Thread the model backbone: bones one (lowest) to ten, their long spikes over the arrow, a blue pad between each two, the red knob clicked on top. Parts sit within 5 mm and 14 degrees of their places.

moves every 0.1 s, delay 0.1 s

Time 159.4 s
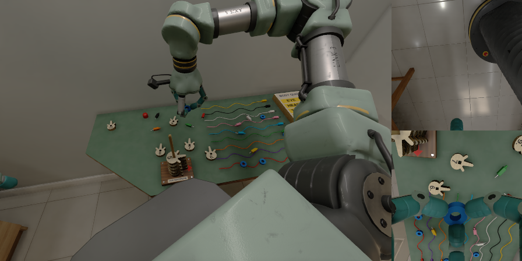C551 R488589344500600500526500597019t500481632i516509631m485508632e556524351 L401565266500600500583500556142t500582647i571459647m429459647e364518207 E466550

R479478447i497497499
R481482452
R485486460
R491491474
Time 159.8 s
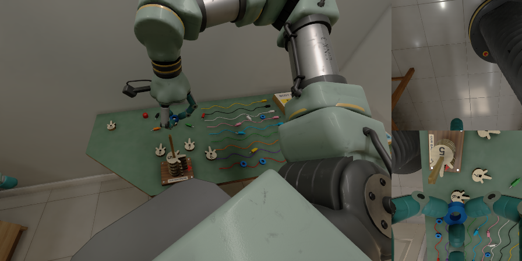C551 R480582326500600501526499597019t500481632i516508632m485508632e544518351 L401565266500600500583500556142t500582647i571459647m429459647e364518207 E466550

hold
hold
hold
hold
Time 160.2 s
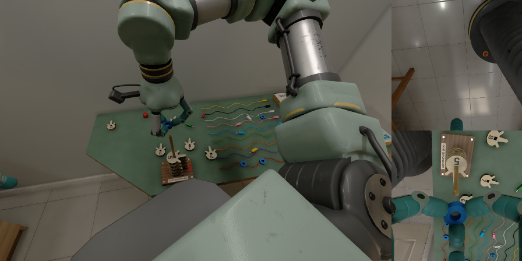C551 R479580321500600500526500597019t500481632i516508632m485508632e542517351 L401565266500600500583500556142t500582647i571459647m429459647e364518207 E466550

hold
R501499500
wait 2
R502508500
R502517500500501500500
